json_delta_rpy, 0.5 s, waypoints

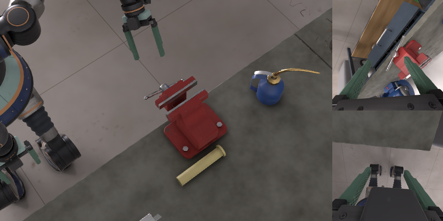R 411 9 999, 0 0 -100, 0 -100 0, 80. L 276 515 914, 62 -14 -77, 65 65 40, 80. Camera 1016 77 2232, -37 25 -90, 60 80 -3

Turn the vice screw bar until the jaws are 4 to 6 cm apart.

{"right": {"position": {"x": 0.0, "y": 0.0, "z": -0.1}}, "left": {"position": {"x": 9.9, "y": 0.7, "z": -53.8}, "rotation": {"roll": 7.3, "pitch": -15.0, "yaw": -22.0}}}
